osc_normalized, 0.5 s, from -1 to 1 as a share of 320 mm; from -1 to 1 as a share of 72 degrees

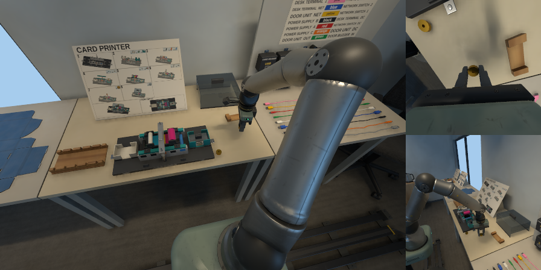R 510 -152 70, 0 0 -100, 97 -25 0, 25. Base. Head -11 50. Camera 8 135 671, 62 -13 -77, -20 -98 0

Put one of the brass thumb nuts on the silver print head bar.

[0.079, 0.431, 0.081, -0.001, -0.002, 0.560, 1.00, 0.000, 0.000, 0.000, 0.000, 0.000]
